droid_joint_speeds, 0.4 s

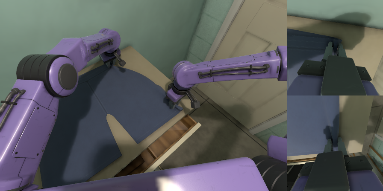R joints 119 50 46 124 -65 -74 55, 405 -192 834, 0 0 -100, 53 -85 0, 20. L joints 106 -15 11 43 -11 -59 75, 702 96 839, 31 16 -94, 47 -88 0, 20. Torso joints 698. Base. Head -8 58. Camera 117 -10 1400, 53 -7 -85, -14 -99 0

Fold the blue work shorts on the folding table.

[0.00, -0.02, 0.00, 0.03, -0.02, 0.02, 0.04, 0.90, 0.07, 0.02, -0.01, 0.14, -0.02, 0.09, -0.01, 0.90, 0.000, 0.000, 0.000, 0.000, 0.00, 0.00]
